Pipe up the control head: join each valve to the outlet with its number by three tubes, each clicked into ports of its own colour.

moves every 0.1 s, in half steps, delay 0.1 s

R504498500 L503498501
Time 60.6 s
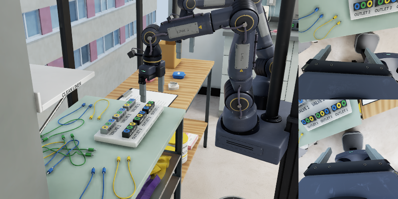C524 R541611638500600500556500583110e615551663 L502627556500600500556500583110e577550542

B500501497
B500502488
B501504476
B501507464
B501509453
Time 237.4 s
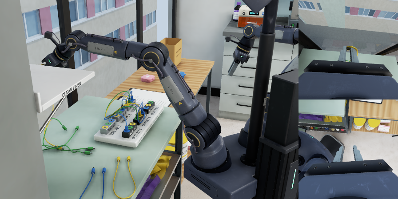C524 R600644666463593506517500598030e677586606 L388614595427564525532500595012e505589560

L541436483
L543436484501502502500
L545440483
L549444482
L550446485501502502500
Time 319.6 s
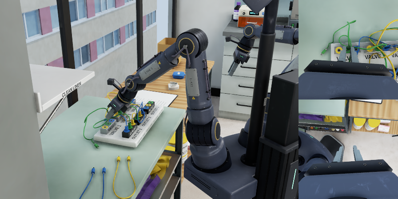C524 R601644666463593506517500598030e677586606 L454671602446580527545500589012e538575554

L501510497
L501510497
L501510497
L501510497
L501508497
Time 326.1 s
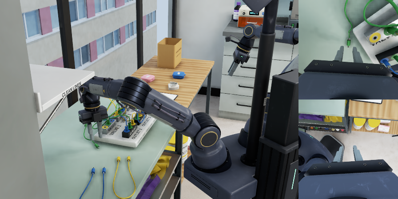C524 R600644666463593506517500598030e677586606 L443683575507599488587500550028e487609523

hold
L503520501
L503542503500502500500
L501550502
L500542500
L502522499
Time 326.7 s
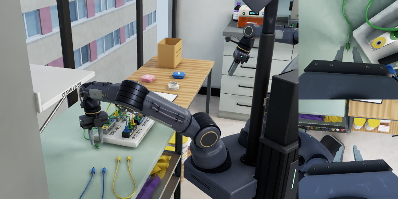C524 R600644666463593506517500598030e677586606 L443691576507599488587500550028e484612522

hold
L502500499
L502500499500500500472
hold
hold
hold
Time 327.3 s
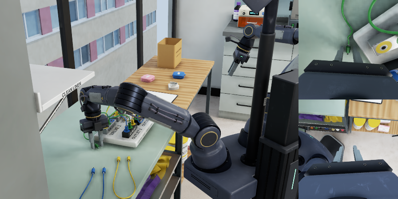C524 R600644666463593506517500598030e677586606 L443694576507599488587500549028e483613522

hold
hold
hold
hold
L501482497500504500500
L498464494501510502500
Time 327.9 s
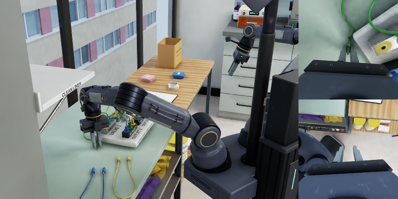C524 R600644666463593506517500598030e677586606 L443694576507599488587500549012e483613522

L490462487503524501500
L487472479504540500500
L481480475504554500500
L480488472503562501500
L480494472503566501500e509502479
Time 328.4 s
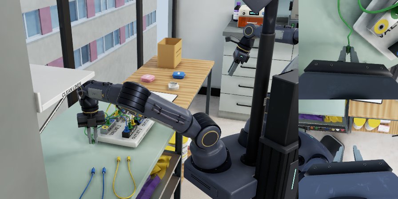C524 R600644666463593506517500598030e677586606 L440686571503599489599499517012e486611519

L480494474503566501500
L481496475501564502500
L480498474501566502500
L480500474499566503500
L481500475499564503500
